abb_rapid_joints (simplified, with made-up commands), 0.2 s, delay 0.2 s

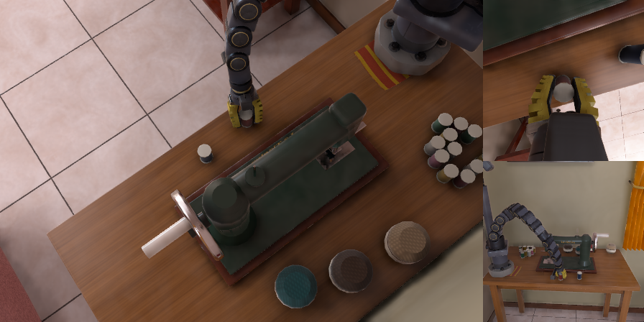R joints 13 19 30 22 -19 11 -96, 372 -208 11, 23 25 -94, 73 -68 0, 26. Camera 693 37 941, -24 -20 -95, -56 83 -4
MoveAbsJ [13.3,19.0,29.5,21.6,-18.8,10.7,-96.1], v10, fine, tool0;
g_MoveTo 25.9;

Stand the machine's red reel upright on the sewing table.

MoveAbsJ [13.6,18.9,29.5,21.7,-19.1,10.5,-95.8], v10, fine, tool0;
g_MoveTo 58.9;
